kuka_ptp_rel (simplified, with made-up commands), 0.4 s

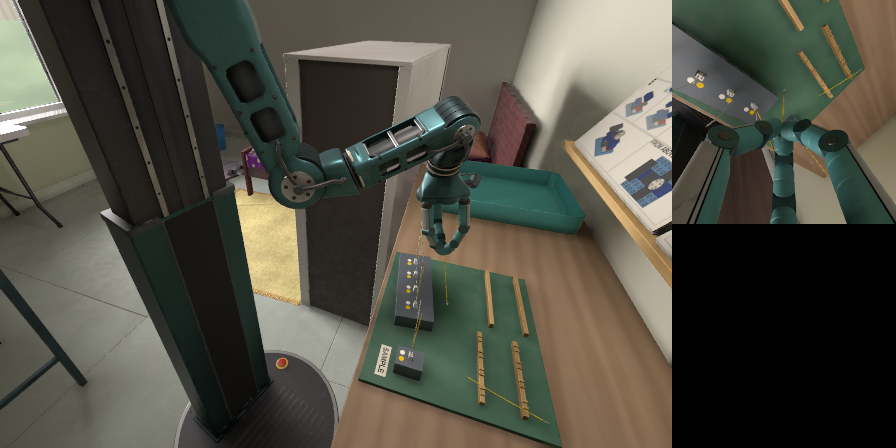R joints -43 14 102 19 -104 103, 381 256 194, 30 -22 -93, 50 -79 35, 0, tips 0 -11 153, 3 2 152, -4 2 152. Torso joints 843. Base. Camera 485 -271 572, -47 68 -55, 82 58 2

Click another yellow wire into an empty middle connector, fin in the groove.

PTP_REL {A1 -0.98, A2 -1.03, A3 1.83, A4 7.90, A5 11.45, A6 30.09}
GRIP(0.5)
